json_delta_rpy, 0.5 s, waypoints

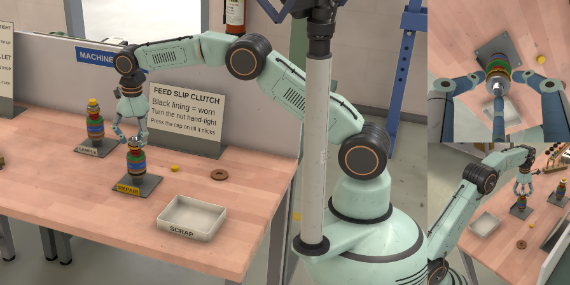R 516 398 166, 0 1 -100, -39 -92 -1, 49, tips 0 -32 147, 28 17 147, -28 16 147. Base. Camera -838 962 1000, 73 -46 -50, -52 -85 1

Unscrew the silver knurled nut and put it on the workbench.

{"arm": {"position": {"x": -0.1, "y": 0.2, "z": -0.2}, "rotation": {"roll": 0.0, "pitch": 0.0, "yaw": -0.7}, "grip": 0.22, "thumb": {"thumb_x": 0.0, "thumb_y": 12.0, "thumb_z": 0.0}, "index": {"index_x": -10.0, "index_y": -6.0, "index_z": 0.0}, "middle": {"middle_x": 11.0, "middle_y": -6.0, "middle_z": 0.0}}}
